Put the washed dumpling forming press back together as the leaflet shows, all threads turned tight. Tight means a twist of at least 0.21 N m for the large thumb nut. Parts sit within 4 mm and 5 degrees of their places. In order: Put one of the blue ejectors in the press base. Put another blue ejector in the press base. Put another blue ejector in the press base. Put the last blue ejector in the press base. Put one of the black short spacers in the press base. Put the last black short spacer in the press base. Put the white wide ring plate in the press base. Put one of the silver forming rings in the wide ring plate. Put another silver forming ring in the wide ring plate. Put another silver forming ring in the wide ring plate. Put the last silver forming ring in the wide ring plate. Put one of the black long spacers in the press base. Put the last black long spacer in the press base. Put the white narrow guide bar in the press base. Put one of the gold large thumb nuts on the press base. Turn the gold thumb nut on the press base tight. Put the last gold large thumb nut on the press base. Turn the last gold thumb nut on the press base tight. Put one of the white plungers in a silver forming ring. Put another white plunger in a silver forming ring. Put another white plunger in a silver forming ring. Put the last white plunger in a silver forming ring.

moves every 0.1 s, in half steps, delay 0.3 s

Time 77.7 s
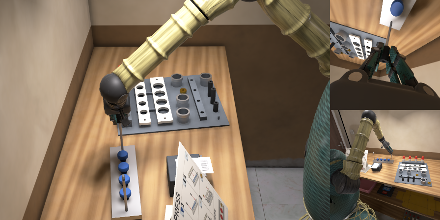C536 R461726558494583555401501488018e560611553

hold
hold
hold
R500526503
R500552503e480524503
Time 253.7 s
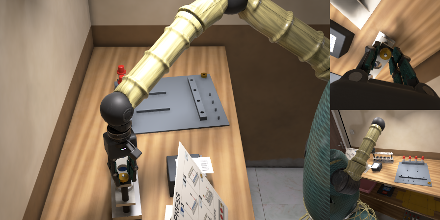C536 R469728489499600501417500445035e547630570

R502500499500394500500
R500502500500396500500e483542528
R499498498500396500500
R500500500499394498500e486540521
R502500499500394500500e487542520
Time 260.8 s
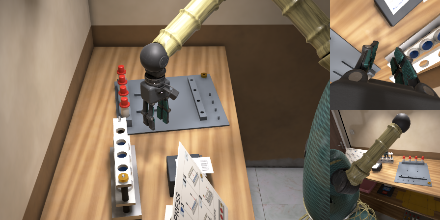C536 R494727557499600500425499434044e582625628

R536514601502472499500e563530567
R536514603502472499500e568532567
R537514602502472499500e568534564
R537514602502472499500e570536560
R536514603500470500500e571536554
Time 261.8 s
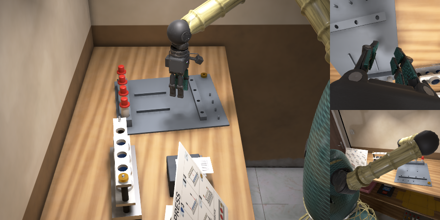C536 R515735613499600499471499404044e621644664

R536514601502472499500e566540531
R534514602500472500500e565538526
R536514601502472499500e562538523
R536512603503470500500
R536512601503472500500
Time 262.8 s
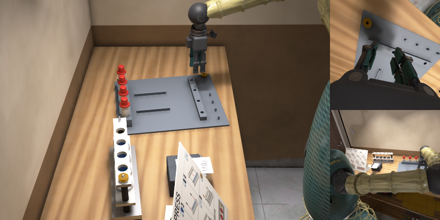C536 R537744672500600499528499404044e655665677

R508526524503492500500
R501518504
R499510498
R499506498
hold
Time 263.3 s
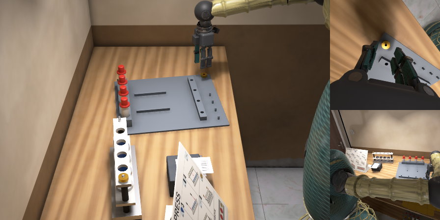C536 R542751685500600499539500408044e659670678

hold
hold
hold
hold
hold
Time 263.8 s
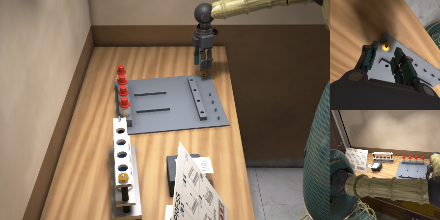C536 R542752685500600500539500408044e659670678

R499498496
hold
hold
hold
hold
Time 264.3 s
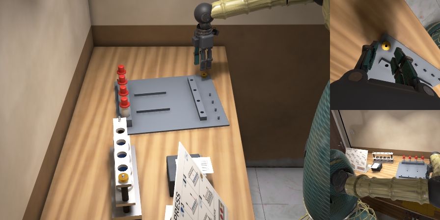C536 R542752685500600500539500408044e659670678

Re496480495
Re490460490
Re488448487
Re484446485
Re481442482
Re480442480
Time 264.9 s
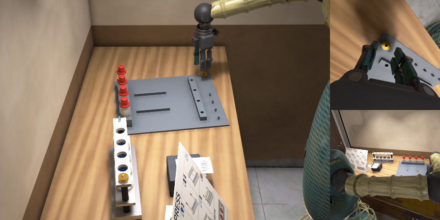C536 R541752684500600500539500408044e657663676

Re478440477
R502498499e475438474
Re471438472
Re467440470
Re465440467
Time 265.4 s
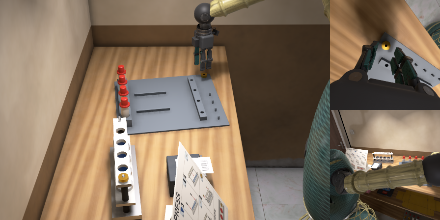C536 R542752685500600500539500408044e651647671

Re461442465
Re459444463
Re457448460
Re457452460
Re454454459
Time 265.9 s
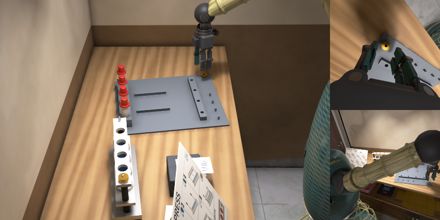C536 R542752685500600500539500408044e641631661

Re453456458
R500500500e453462458
Re453466458
Re453468458
Re463476468
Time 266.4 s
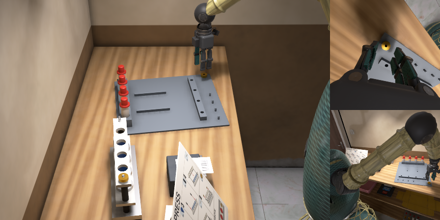C536 R542752685500600500539500408044e629619650

hold
hold
hold
R507526500500502500497
R514550499
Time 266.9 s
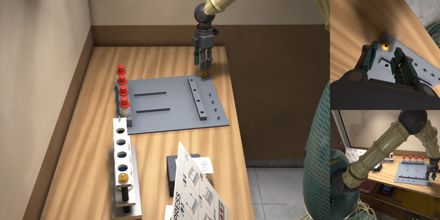C536 R542752685500600500539500408044e622614644

R511556502500502500500
R503544500
R500526497
R500510497
hold
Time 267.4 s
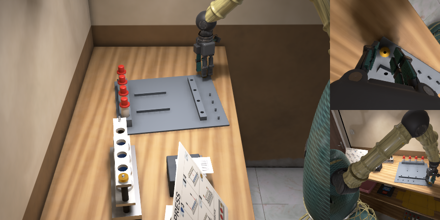C536 R544764685500600500538500408041e618619647

hold
R499500498500500500460
R499500498
hold
hold
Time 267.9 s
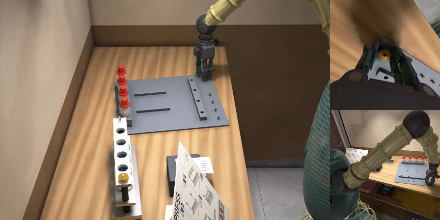C536 R544765685500600500538500408033e617620647

hold
hold
R502470499
R499442496
R490420480502492499500
R478416464502482499500
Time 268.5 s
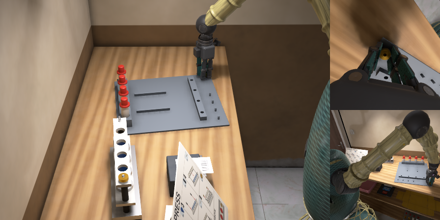C536 R544763685500600500538500408025e618618647

R465432444499464498500
R457456427499448498500
R449472416500442500500e495496494
R445474411500442500500
R446474408498442501500
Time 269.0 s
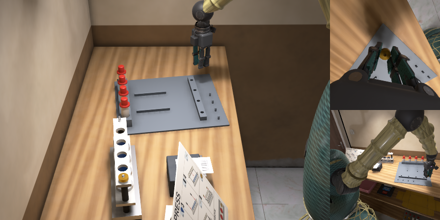C536 R537745673500600500561500420025e622610640

R446474408498442501500
R445476411497442500500
R445478411497442500500
R444476409498442501500
R446474408498440501500
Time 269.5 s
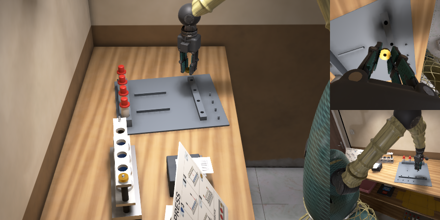C536 R521738649501600500593500464025e617609637

R446476408498440501500
R447476410498442501500
R447476410498442501500e460514490
R445476411500442500500e457516490
R447478410500442500500e454516485
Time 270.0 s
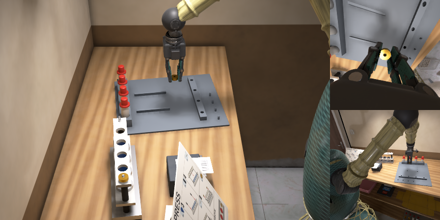C536 R506731625500600500598500520025e607611634

R444476409498442501500e452514479
R446476408498442501500e450516477
R446476408498442501500
R446476408497442500500
R447476410497442500500
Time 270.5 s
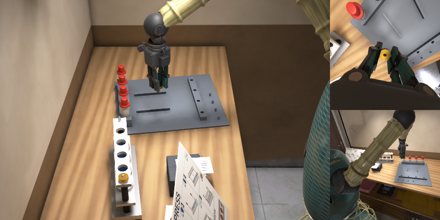C536 R489724598500600501569499573025e594614629

R447476410498442501500
R447476410498442501500
R447478410498442501500
R448480414498444501500
R459496433498456501500
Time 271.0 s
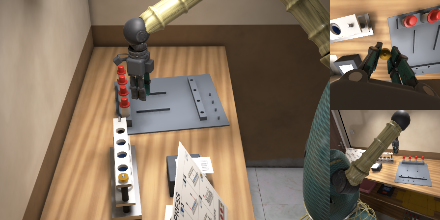C536 R474717574501600500520500598025e579619619

R473512455498470501500
R486520478500484503500
R496518491
R500512497500500500500
R502506499
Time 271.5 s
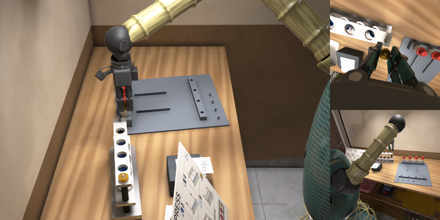C536 R466718561500600500489500599025e568625611

hold
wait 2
R500500500
hold
R501502502
hold
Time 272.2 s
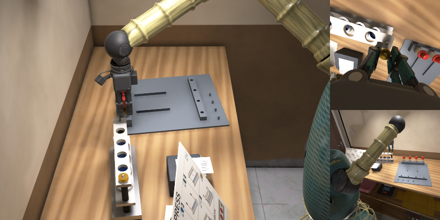C536 R466720560500600500489500599025e567626611

hold
hold
R483502498e488512497
R469506496501500502500e477518490
R475514496
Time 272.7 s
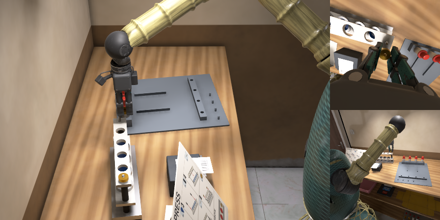C536 R466720560500600500489500599025e567626611

R489518496
R499516498
R500514500
R501512502
hold
